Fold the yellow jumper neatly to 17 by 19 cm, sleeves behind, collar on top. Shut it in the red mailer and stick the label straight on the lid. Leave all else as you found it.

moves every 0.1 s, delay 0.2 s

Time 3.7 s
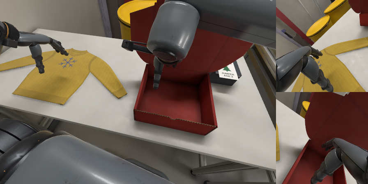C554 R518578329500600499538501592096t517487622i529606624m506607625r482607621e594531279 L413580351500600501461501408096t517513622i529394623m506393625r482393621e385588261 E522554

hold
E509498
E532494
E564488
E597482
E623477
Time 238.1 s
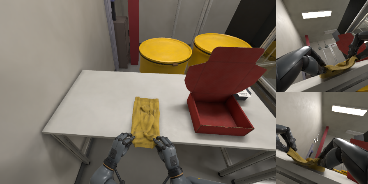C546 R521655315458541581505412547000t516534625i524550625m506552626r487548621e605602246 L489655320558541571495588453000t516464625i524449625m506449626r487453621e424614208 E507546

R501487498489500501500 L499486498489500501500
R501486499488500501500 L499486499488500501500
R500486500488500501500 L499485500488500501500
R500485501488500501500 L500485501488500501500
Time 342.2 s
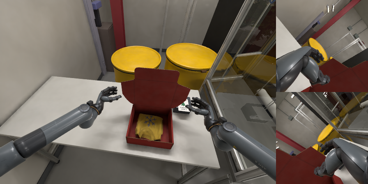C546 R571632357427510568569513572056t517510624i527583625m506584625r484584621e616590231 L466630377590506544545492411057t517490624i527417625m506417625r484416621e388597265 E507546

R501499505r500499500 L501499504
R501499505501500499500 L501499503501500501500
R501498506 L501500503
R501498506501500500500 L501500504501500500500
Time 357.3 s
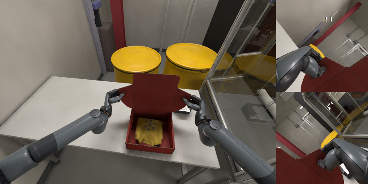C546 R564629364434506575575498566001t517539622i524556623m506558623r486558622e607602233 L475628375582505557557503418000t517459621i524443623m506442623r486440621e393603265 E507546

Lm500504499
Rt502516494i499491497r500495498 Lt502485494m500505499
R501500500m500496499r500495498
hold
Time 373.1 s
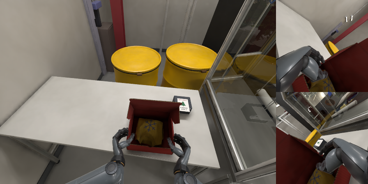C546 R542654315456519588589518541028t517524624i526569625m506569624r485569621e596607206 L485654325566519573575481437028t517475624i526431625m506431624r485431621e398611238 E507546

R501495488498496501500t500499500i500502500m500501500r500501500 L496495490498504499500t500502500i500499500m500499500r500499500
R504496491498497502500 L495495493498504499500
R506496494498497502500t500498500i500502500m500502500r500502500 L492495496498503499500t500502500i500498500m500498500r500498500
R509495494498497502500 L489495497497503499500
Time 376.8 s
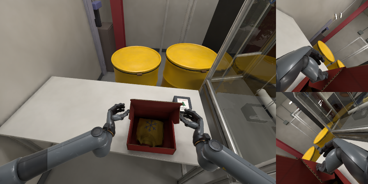C546 R557636342439513578579512560032t517524623i526573625m506573625r485573621e614594224 L480635352577513562564488424033t518477623i526427625m506427625r485427621e389600258 E507546

R495500500t500494501 L505500499t498506501
R496500500t499493500 L504500499
Rt499492500 L503500499t498507501
hold
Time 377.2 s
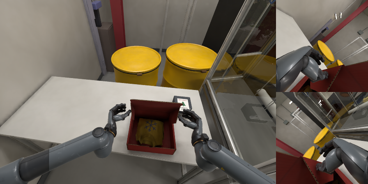C546 R555636342439513578579512560033t517523623i526573625m506573625r485573621e613594224 L481635351577513562564488424034t517477624i526427625m506427625r485427621e389601258 E507546

Rt500492501 Lt499507500
Lt499507500
Rt500493501 Lt499508500
hold
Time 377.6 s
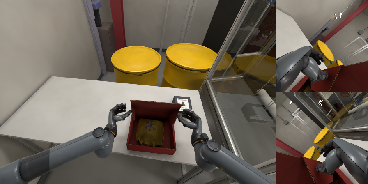C546 R555636342439513578579512560035t517521623i526573625m506573625r485573621e613594224 L482635351577513562564488424035t517478623i526427625m506427625r485427621e389601258 E507546

hold
hold
hold
hold
hold
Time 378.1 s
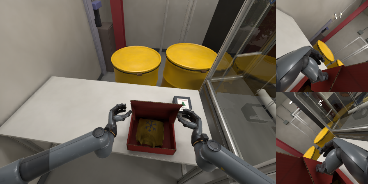C546 R555636342439513578579512560036t517520623i526573625m506573625r485573621e613594224 L482636351577513562564488424036t517480623i526427625m506427625r485427621e389601258 E507546

R497501498 L502502497
R496502496500500501500 L502504495499500500500
R496504494499500501500 L502505494
R496505493 L501506493498500500500t499506501
R497507493498500500500t500494501 L501507492
R498508492497500500500 L501508492498500500500
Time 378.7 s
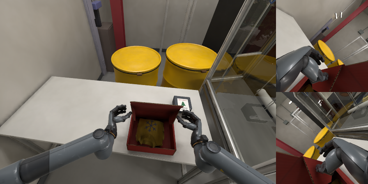C546 R555637340439513578579513560036t517520623i526573625m506573625r485573621e613595223 L482637350577513562564487424037t517480623i526427625m506427625r485427621e389602257 E507546

R498509492 L501509492498500500500
R498510492498500501500 L500510491498500500500t500504500
R499510493498500501500t500498500 L500510492498500500500t500503500
R499510493497500500500 L500509493497500500500t500502500
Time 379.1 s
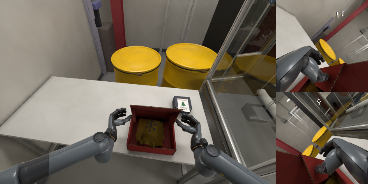C546 R554641337439515578579515559039t517517624i526573625m506573625r485573621e612595221 L482641346577515562564485424039t516483624i526427625m506427625r485427621e390602255 E507546

R499510493t500499500 L500509493497500501500t500501500
R499510494498500500500t499500500 L500510493498500501500t500500499
R499509494498500500500 L500510494498500500500t500499500
R499508495498500500500t499501500 L500508495498500500500t500499500
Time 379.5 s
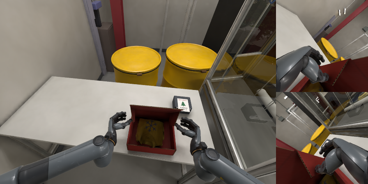C546 R554645333439518577579517559039t517517624i526573625m506573625r485573621e612595220 L481645343577518561564483425040t517483624i526427625m506427625r485427621e390602253 E507546

R499507496 L499507496
R499506497499500500500t500501499 L499506497499500500500t499500500
R500504498 Lt499500500
Rt500501500 L500501500t500499500
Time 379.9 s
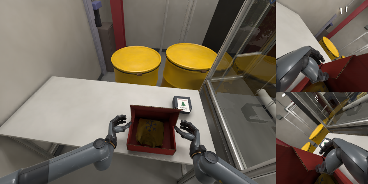C546 R553648331439519576579519559037t516519624i526573625m506573625r485573621e611596219 L481649341577519561564481425038t517481624i526427625m506427625r485427621e390603252 E507546

Rt500501500
hold
L499500500500500501500i500499500m500499500r500499500
R503500500 L497500500501503502500
R505500500 L494500501503506504500t500501500i500498500m500498500r500498500
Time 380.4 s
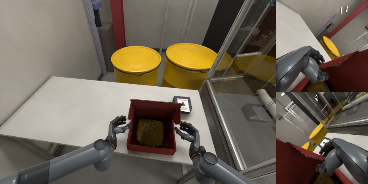C546 R553649331439520576579519558036t517520624i526573625m506573625r485573621e611596219 L481649341577520561564481425037t517480624i526427625m506427625r485427621e390603252 E507546

R507499499501500500500 L492499502504508505500
R508499500 L492498503505508505500t500502500i500498500m500498500r500498500
R508498500501500500500 L492497503505509505500
R508498500 L492497504505510506500t500502500i500498500m500498500r500498500
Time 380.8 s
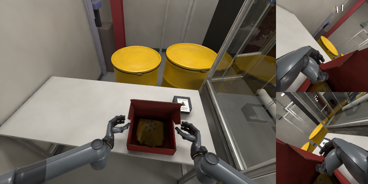C546 R555649331439519577579519559036t517520623i526573625m506573625r485573621e612595218 L479649341581522555558488419039t517481624i526425625m506425625r485425621e386599253 E507546

R508498501501500500500 L491496505505510506500t500502500
R508497501 L492495505506510506500t500502500i500498500m500498500r500498500e491485507
R508496502 L493494506506511507500t500502500e492486507
R508495503501500500500 L493494507506512507500t500502500i500498500m500498500r500498500e493487506
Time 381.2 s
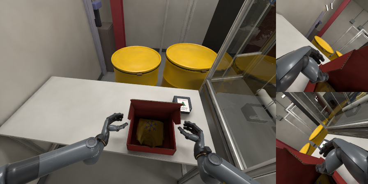C546 R559648331439518577579518559036t517520623i526573625m506573625r485573621e613593217 L475647343586525544546499411043t517483624i526423625m506423625r485423621e382593256 E507546

R506494503 L494492508506512507500
R505494503501501500500 L496491508506512508500t500502500i500498500m500498500r500498500
R505493504 L497490508507512508500
R504493505501500500500 L499489509507512507500t500502500i500498500m500498500r500498500
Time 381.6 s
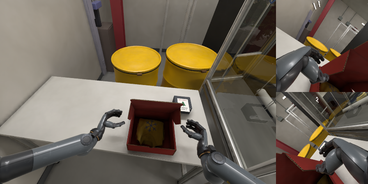C546 R562646332439517577579518559036t517520623i526573625m506573625r485573621e614591217 L473644345590531531529511405047t516485624i526422625m506421625r485421621e380587259 E507546

R503492506 L500489509507512507500t500502500
R502492506501500500500 L501489509507512508500t500502500i500498500m500498500r500498500
R501492505 L503489509506512508500t500502500
R500493505501500499500 L505488509507512507500t500502500i500498500m500498500r500498500
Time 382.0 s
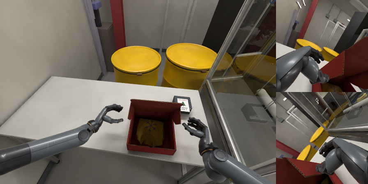C546 R564642335439516577579517559036t517520623i526573625m506573625r485573621e615590219 L473640349590539518509524403051t516487624i527420625m506419625r484419621e379584261 E507546

R500493506 L506489508507512507500
R499493506501500500500 L507490507506512507500t500502500i500498500m500498500r500498500
R498493505 L508490507506512507500m500499500
R498493504501500500500 L508491506506511507500
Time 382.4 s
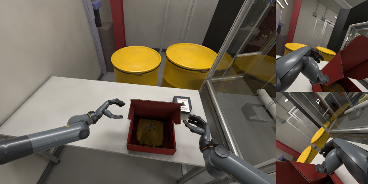C546 R564639337439516578579515559036t517520623i526573625m506573625r485573621e616589220 L475635352588548506488533406055t516489624i527418625m506417625r484417621e379578270 E507546

R498494504 L509492504506511507500
R497495504501501500500 L509493503506511507500
R497496504 L510494502506510506500
R497497503501500500500 L511495502505509505500
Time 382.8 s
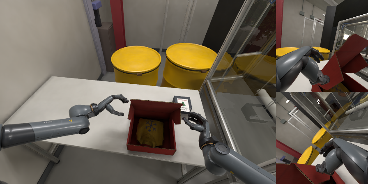C546 R563637339439515578579514559036t517520623i526573625m506573625r485573621e616589222 L479632354582557496469539413057t516490624i527417625m506417625r484416621e381570280 E507546

R498497502 L511496501505509505500
R498498501501500500500 L510497500505509505500
R498498501 L510498499504507505500
R497499501501500500500 L509499498503505504500
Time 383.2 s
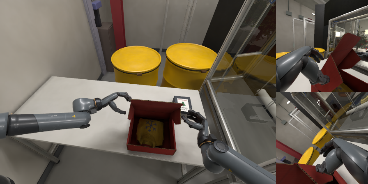C546 R562635340440514578580514559036t517520623i526573625m506573625r485573621e616590222 L483630354576564490454542422057t516490624i527417625m506417625r484416621e384566286 E507546

L507500498501503502500
R498500500501500500500 L506500498r500501500
R497500499 L505500498t501496500i500502500m500501500
R496501499 L504500498t501498500m500502500r500502500
